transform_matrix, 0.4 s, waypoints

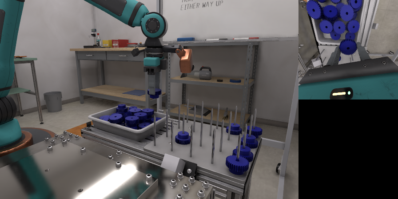R 769 103 149, -2 5 -100, 4 100 5, 51. Camera 960 -615 300, -27 93 -25, 96 28 -1
matrix: -0.999 0.037 -0.024 0.769 0.035 0.998 0.051 0.103 0.026 0.050 -0.998 0.149; gripper: 0.051

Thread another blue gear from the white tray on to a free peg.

matrix: -0.986 0.166 -0.011 0.882 0.165 0.986 0.033 0.077 0.016 0.031 -0.999 0.147; gripper: 0.043
